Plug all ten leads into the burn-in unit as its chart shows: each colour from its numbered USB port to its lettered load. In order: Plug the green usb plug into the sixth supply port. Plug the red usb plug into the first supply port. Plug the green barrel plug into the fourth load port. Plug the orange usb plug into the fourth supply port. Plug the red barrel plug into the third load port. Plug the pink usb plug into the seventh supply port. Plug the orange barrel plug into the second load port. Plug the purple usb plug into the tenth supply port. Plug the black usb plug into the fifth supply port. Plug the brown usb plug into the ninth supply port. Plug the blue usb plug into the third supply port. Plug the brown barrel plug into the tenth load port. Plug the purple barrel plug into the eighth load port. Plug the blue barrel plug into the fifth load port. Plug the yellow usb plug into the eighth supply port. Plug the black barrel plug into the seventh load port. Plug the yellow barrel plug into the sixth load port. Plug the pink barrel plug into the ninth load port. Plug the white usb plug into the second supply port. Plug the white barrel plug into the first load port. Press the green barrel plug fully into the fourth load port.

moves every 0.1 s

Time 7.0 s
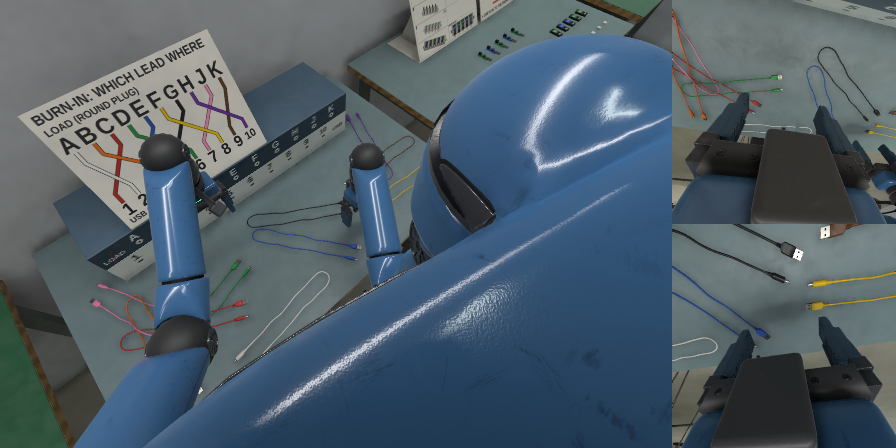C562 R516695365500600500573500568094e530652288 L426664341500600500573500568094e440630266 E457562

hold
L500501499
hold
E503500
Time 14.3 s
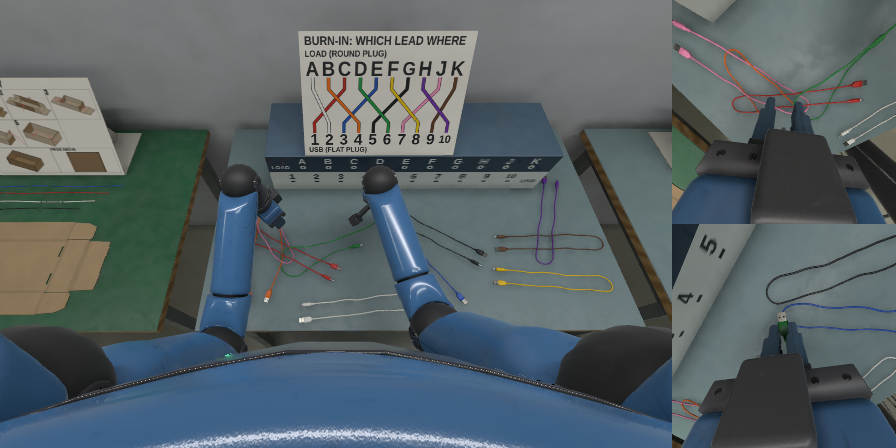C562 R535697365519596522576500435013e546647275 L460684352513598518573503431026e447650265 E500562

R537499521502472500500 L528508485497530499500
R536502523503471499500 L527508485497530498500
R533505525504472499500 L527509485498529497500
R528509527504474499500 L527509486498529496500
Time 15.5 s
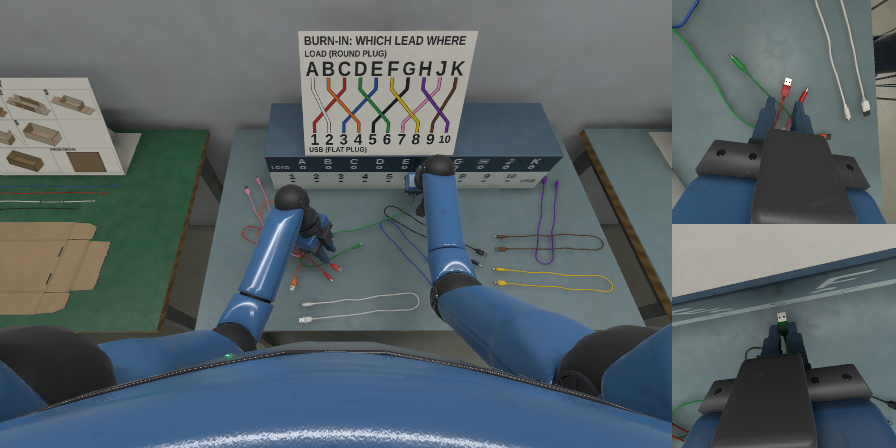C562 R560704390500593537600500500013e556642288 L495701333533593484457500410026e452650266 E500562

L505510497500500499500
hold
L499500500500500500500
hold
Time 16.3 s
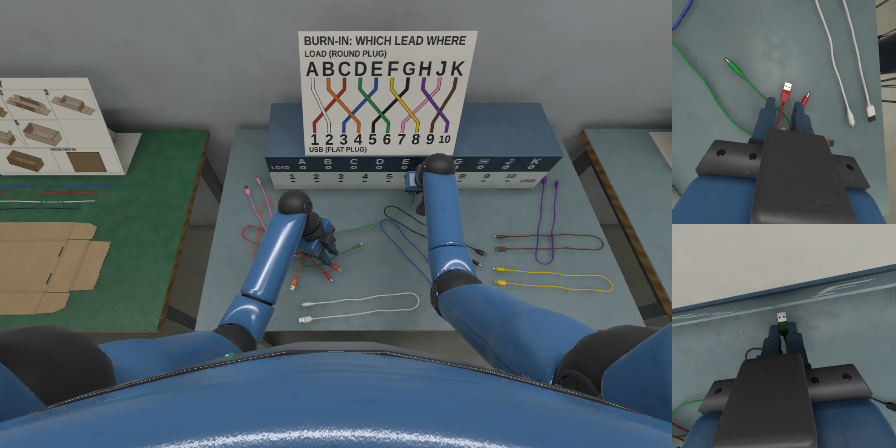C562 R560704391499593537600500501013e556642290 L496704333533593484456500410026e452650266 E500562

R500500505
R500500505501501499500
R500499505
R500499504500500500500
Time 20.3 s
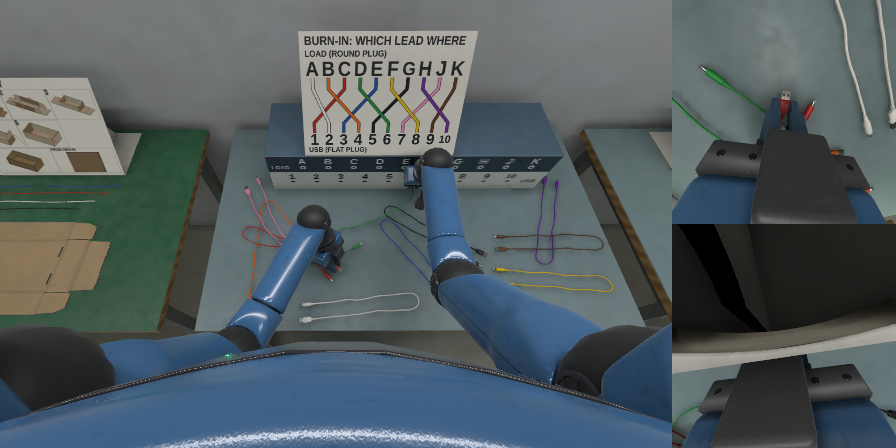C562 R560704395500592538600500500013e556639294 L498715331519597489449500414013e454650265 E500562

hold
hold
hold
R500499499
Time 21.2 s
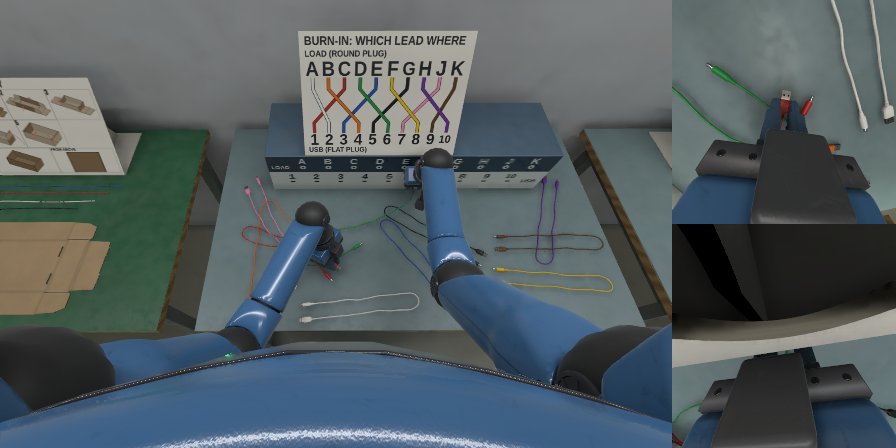C562 R560704395500593538600500500026e556640293 L497710332519597489450500413013e453650265 E500562

L486473517500483503500
L484478520500476504500
R500499499500500500495 L483484521501472505500
R498493491 L483488521501471505500
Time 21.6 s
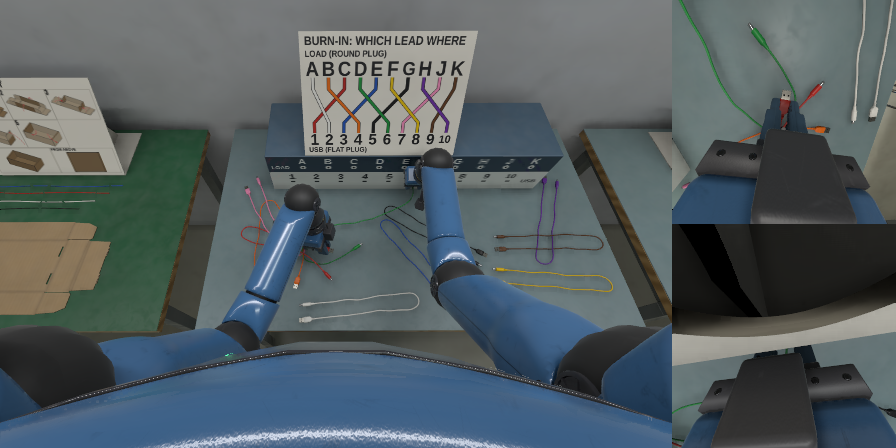C562 R560704395500593538600500500026e556640293 L491701340517598496482499402013e453649267 E500562

R496485481499501500500 L483490521502471504500
R489481471498507501500 L483492522502471502500
R482479465496514503500 L483493523503471502500
R474482462495521504500 L483495523503471501500
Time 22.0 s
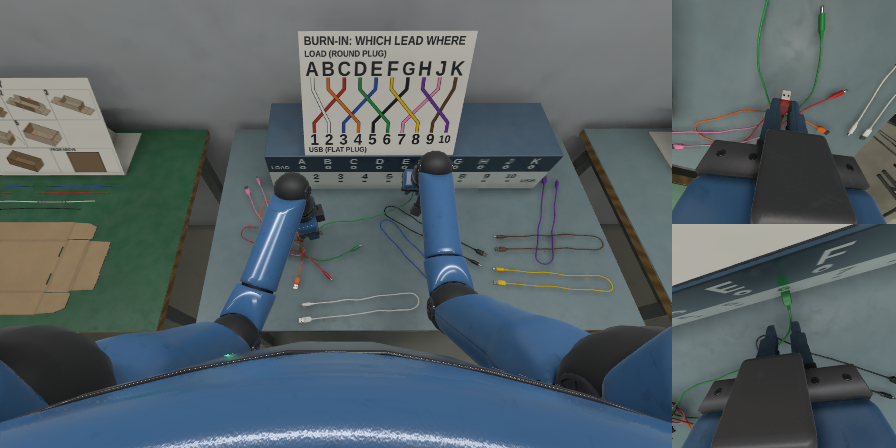C562 R556697385502593536600501493021e553645283 L484697348513599504521501402013e452649271 E500562

R468486461494526504500 L483497524503471501500
R463490461494528503500 L483498525503470500500
R461493463494528502500 L484500525504470499500
R460498464495528502500 L485501525504471498500
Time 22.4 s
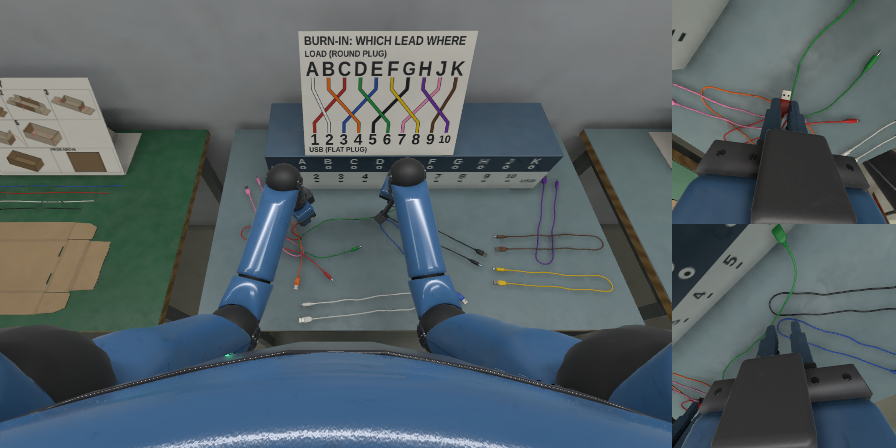C562 R540691367510596525587504451021e549648274 L476696360508599515566505425013e452647275 E500562

R458501466496529502500 L486502525504471498500
R459505468496528501500 L487503525505471497500
R461509470496526500500 L487505526505471497500
R466513475497520499500 L488506526505472496500
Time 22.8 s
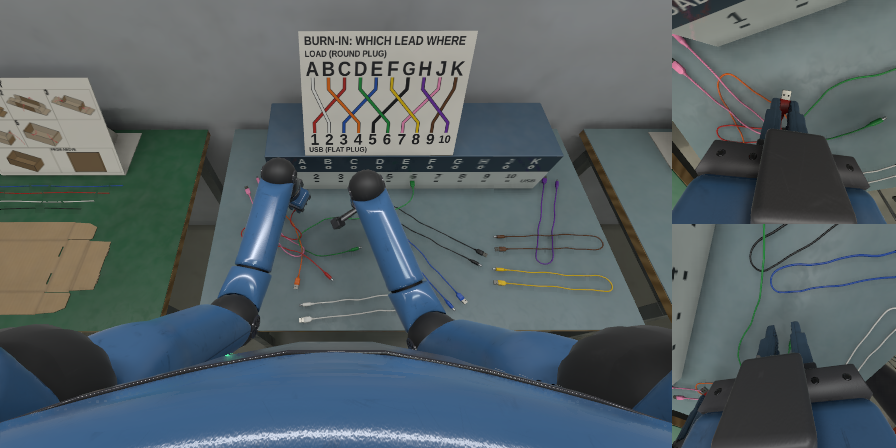C562 R523693353517597514560501420021e544648272 L470698372504597524592506462013e452646280 E500562

R473516481499514499500 L489508526506473495500
R482517488499508500500 L491510527506476495500
R490517493 L494511526504481496500
R496510497 L496511523502489498500
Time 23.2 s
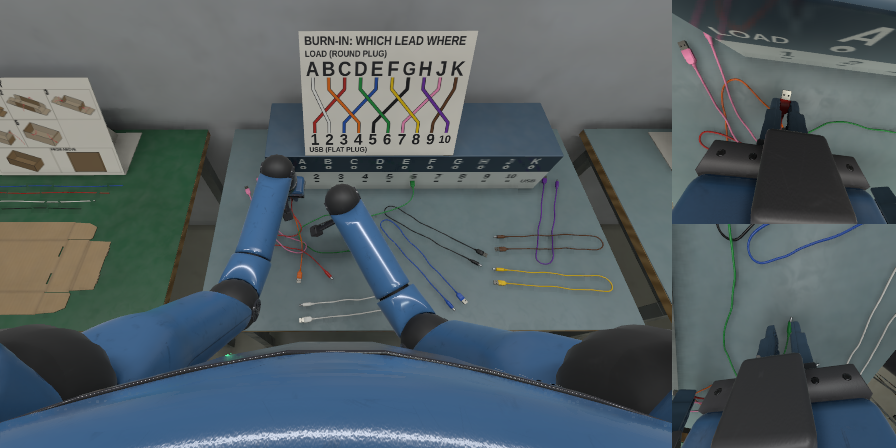C562 R515699347520597510548499412021e541648271 L466702382501595531600501494013e452643286 E500562

L498510518
R500500500 L499505509
L500501502501500500500
hold
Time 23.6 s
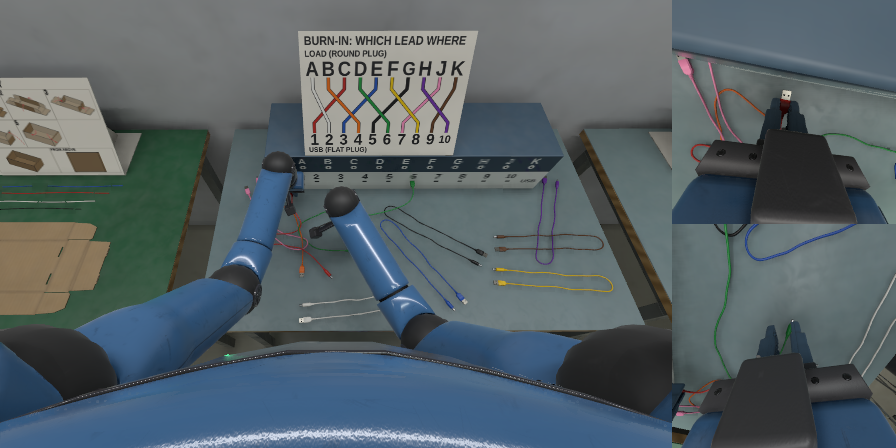C562 R514701346520597510548499412021e541648270 L465705388500595532600500501013e452641291 E500562

L500499499
hold
hold
hold
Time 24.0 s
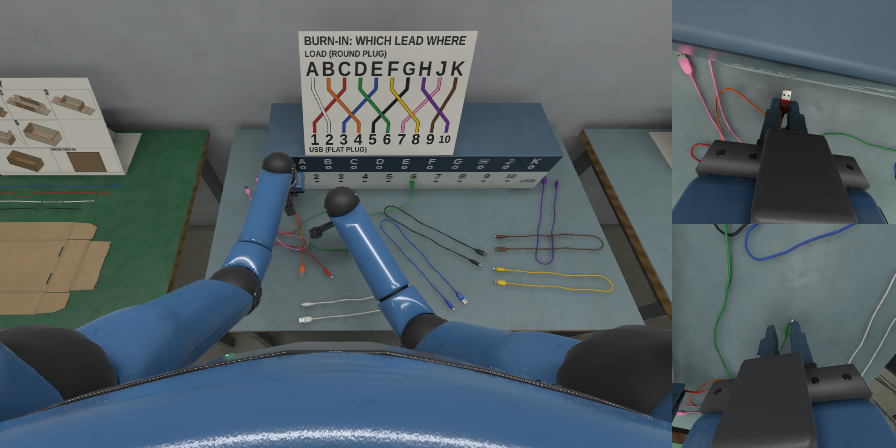C562 R514701347520597510548499412021e541648271 L465705389500594533600500501013e453641291 E500562

hold
hold
hold
hold
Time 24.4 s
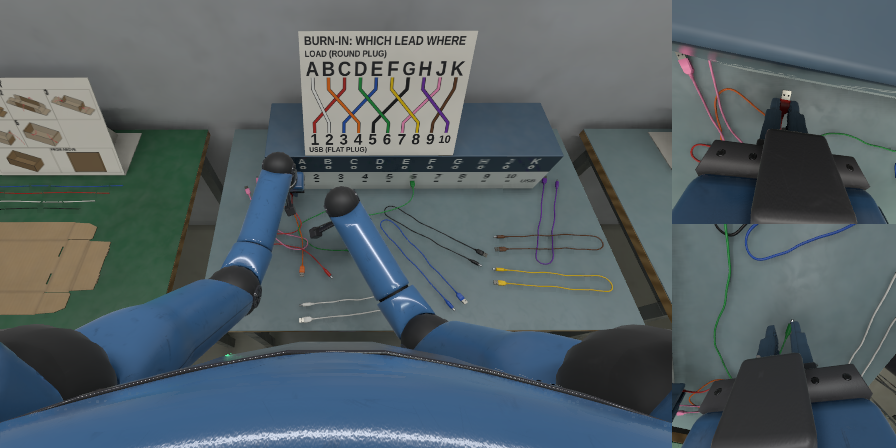C562 R514701347520597510548499412021e541648271 L465705388500595533600500501013e453641291 E500562

hold
hold
L500500501
L500499503
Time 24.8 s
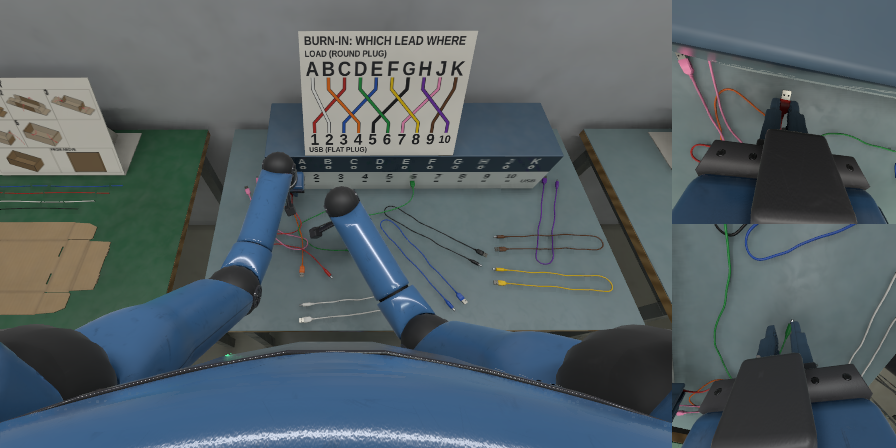C562 R514701346520597510548499412021e541648271 L465705389500595533600500501013e453641291 E500562

L500499505
L500499505
L500500505
L500499505
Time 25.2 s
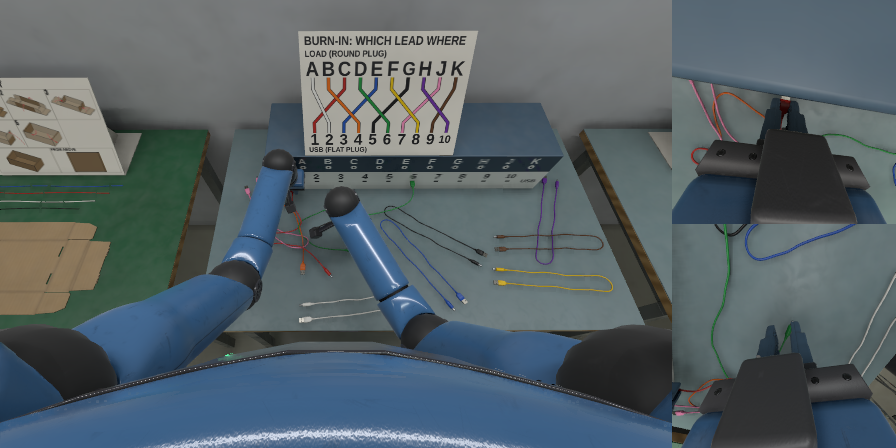C562 R514701346520597510548499412021e541648271 L465705391500595533600500501013e453639293 E500562

L500499505
L500500505
L500500505
L500500505
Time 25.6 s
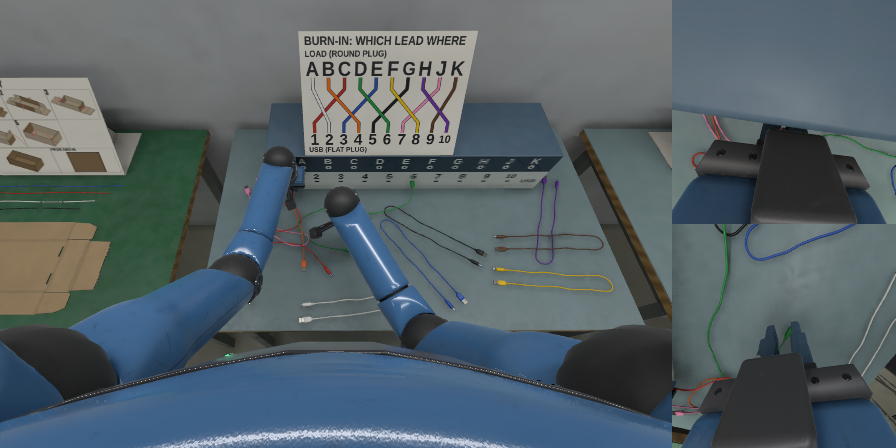C562 R514701347520597510548499412021e541648271 L465705393500595533600500501013e453638296 E500562

L500500505
L500500506
L500500507
L500500508
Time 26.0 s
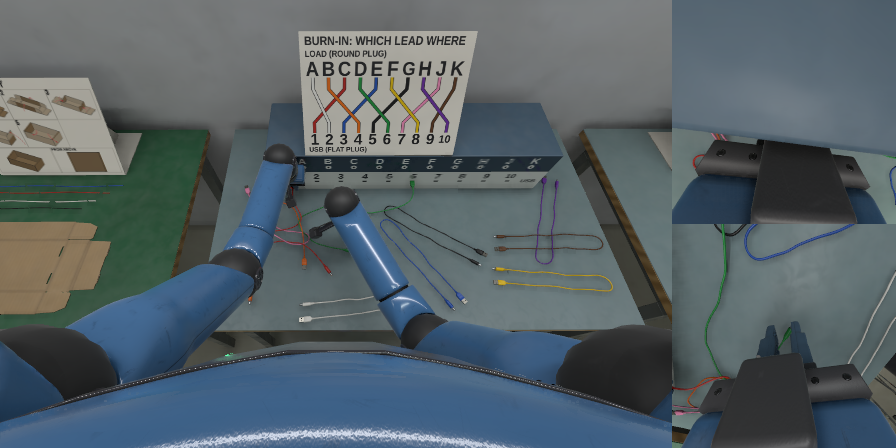C562 R514701347520597510548500412021e541648271 L465705395500595532600500501013e453636298 E500562

L500500509
L500500510
L500500511
L500500508
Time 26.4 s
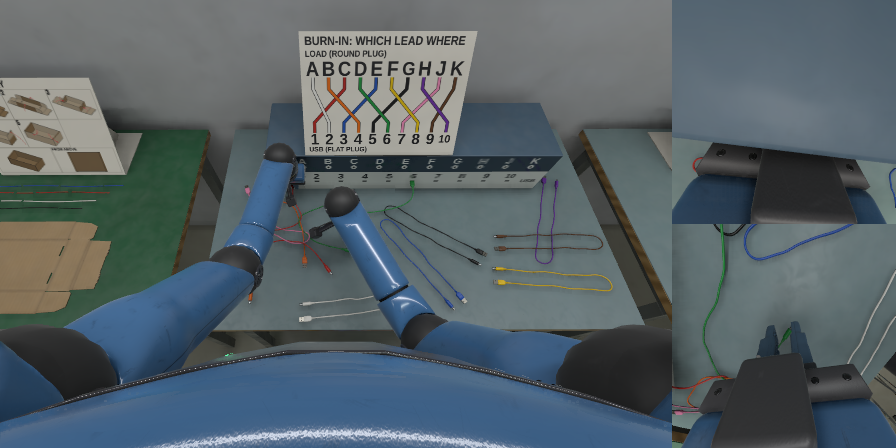C562 R514701347520597510548500412021e541648272 L465705396500594533600500501013e453636300 E500562

L500501502
hold
hold
hold
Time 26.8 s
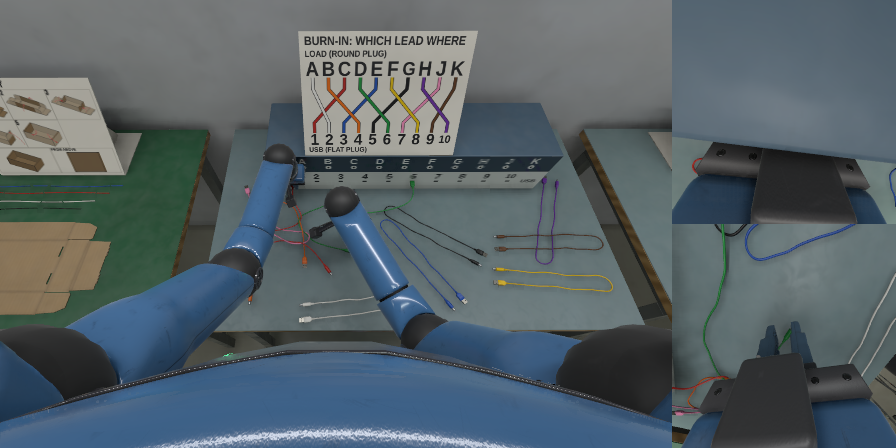C562 R514701347520597510548499412021e541648271 L465705396500594533600500501013e453636298 E500562

L500501502
hold
L500501501500500500500
hold
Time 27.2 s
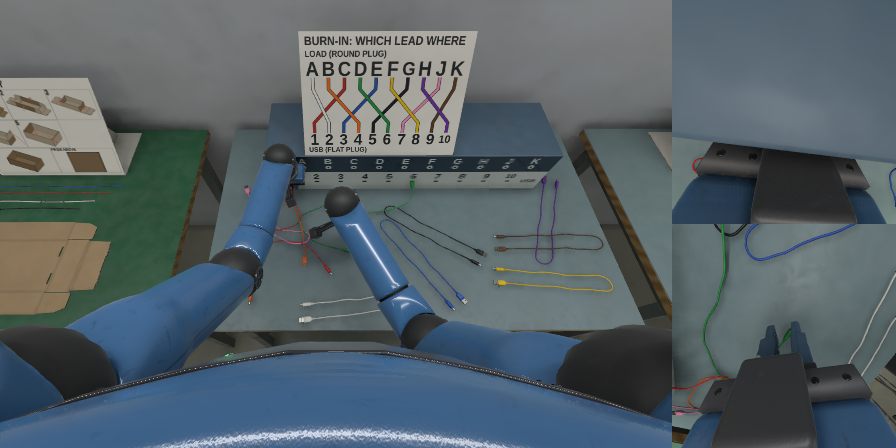C562 R514701347520597510548500412021e541648271 L465705396500594534600500501013e453636298 E500562

hold
hold
L500500500
hold
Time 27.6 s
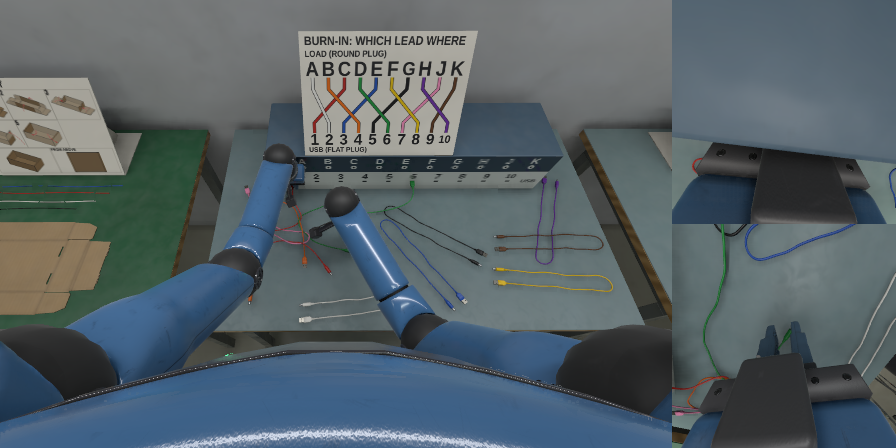C562 R514701347520597510548499412021e541648271 L465705395500594533600500501013e453636298 E500562

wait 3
L500500500500500500514
L500500500500500500513
hold
hold
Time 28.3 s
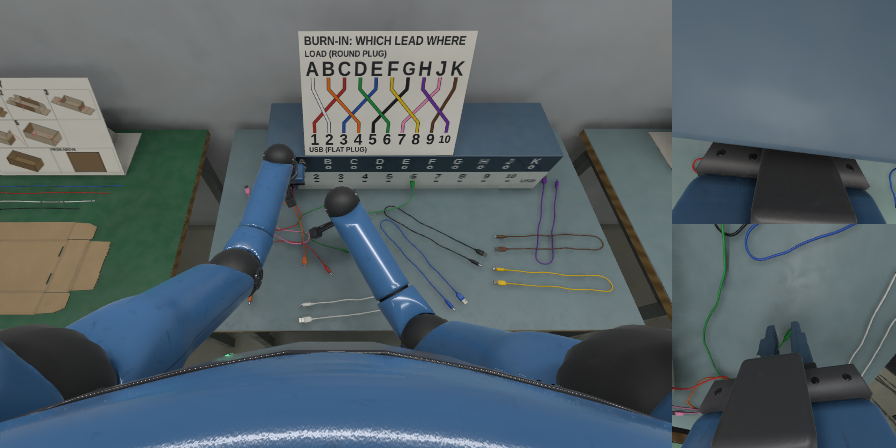C562 R514701347520597510548499412021e541648271 L465705395500594533600500501016e453636298 E500562

hold
hold
R498497499500504500500 L499496496499500500500
R495492497500511501500 L497489488
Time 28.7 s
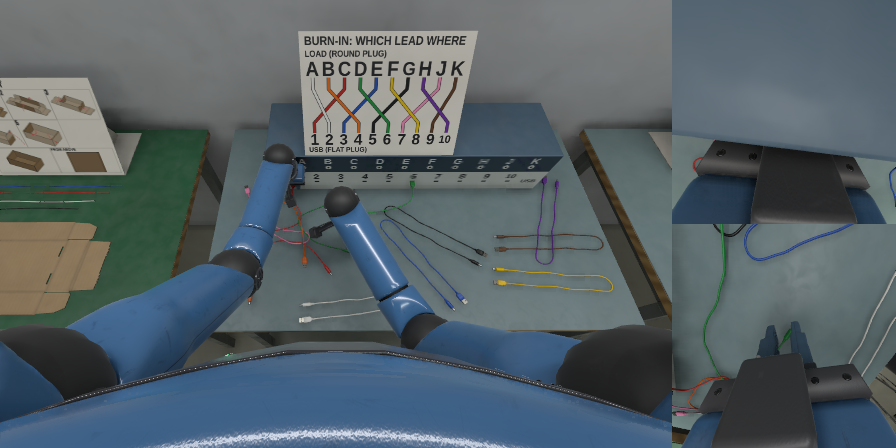C562 R514701346520598510547499412021e541648271 L465705395500594533600500501026e453637297 E500562

R493492496500518501500 L491483480
R492496496500525501500 L483481472
R491500497500529500500 L475482468501500501500
R492502497500530499500 L467485467
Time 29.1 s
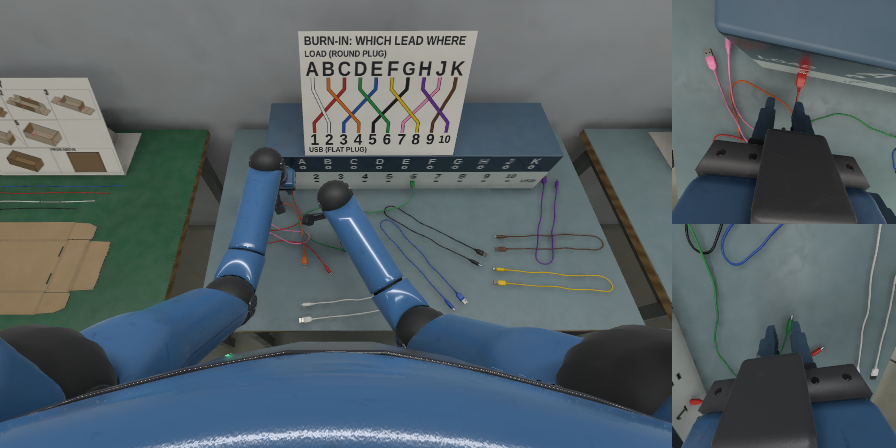C562 R510699345521598502512500401021e538646275 L458697384500594534600500500026e450644285 E500562

R492503497500528499500 L463488469501500500500
R492506496500522499500 L462491472501500500500
R493506498500514500500 L465494475501500500500
R497503499 L469496479501500500500
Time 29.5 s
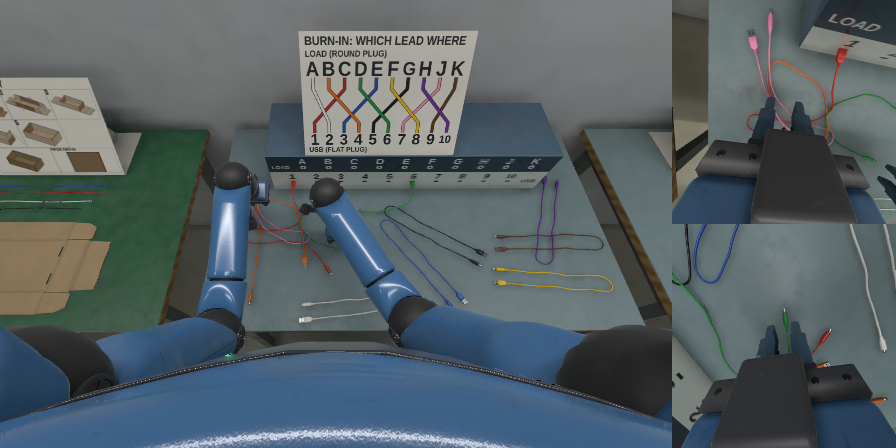C562 R507701343522597495481500402021e536645278 L444692372500594535600500500026e445649271 E500562

L474498484
L479498488
L486499492
L494500497
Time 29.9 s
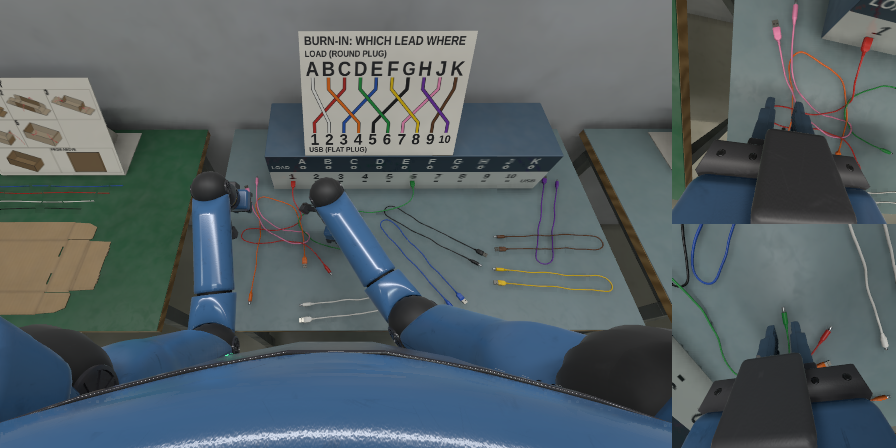C562 R507701344522597495478500402021e535645278 L433691366500593536600500500026e443650266 E500562

hold
L500500500
hold
R500506499 L500499500501500500500
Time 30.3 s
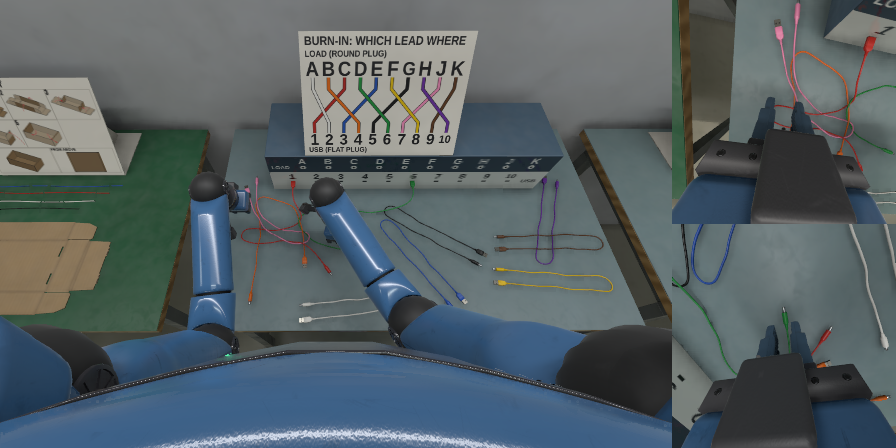C562 R507702344522598495478500402021e535645278 L433691365500593536600500500026e443650266 E500562

R500517499500501500500
R501524499500502499500
R501523500
R500519500
